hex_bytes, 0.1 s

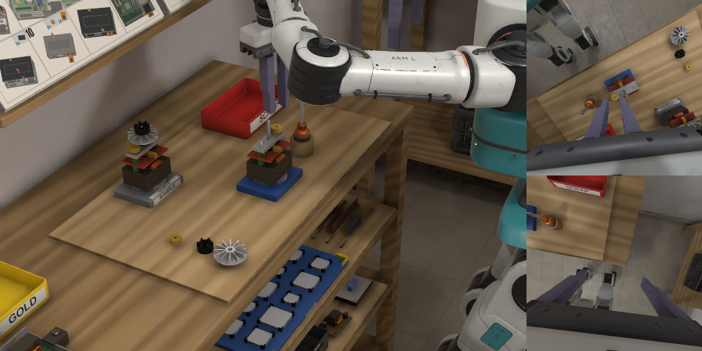R 283 750 1736, 0 100 0, 46 0 89, 128. L 5 782 1482, 0 100 0, -76 0 -65, 26. Base. Camera 955, -1 54 84, 100 3 0

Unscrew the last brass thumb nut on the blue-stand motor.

800800800800800800000800800834800800800CCB800800800
